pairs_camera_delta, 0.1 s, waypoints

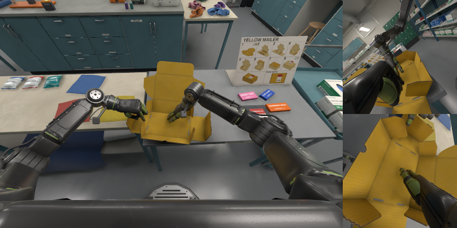R 75 42 704, 38 65 65, -83 -7 55, 30, tips 55 104 74, 27 144 96, 5 154 101, -16 140 104, -40 121 88. L -137 25 631, 40 53 74, -92 24 32, 0, tips 21 -44 80, 17 -48 124, 6 -44 74, -10 -40 66, -23 -39 60. Base. Head 0 54. Camera 1430, 0 -59 -81

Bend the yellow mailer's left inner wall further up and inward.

R: position x=+5 y=+12 z=+5 rotation rx=-3.0 ry=+2.3 rz=-3.1 grip=-15 thumb thumb_x=-1 thumb_y=+0 thumb_z=+0 index index_x=+0 index_y=+0 index_z=+0 middle middle_x=+8 middle_y=-14 middle_z=+13 ring ring_x=+0 ring_y=+2 ring_z=-3 little little_x=+0 little_y=+2 little_z=-3 | L: position x=-14 y=-11 z=-3 rotation rx=-0.1 ry=-4.0 rz=+1.0 thumb thumb_x=+1 thumb_y=+0 thumb_z=+0 index index_x=+0 index_y=+0 index_z=+0 middle middle_x=+0 middle_y=+0 middle_z=+1 ring ring_x=+0 ring_y=+0 ring_z=+0 little little_x=+0 little_y=+0 little_z=+0 | base forward=+0 left=+0 turn_left=+0.0 | head pan=-0.6 tilt=-0.2
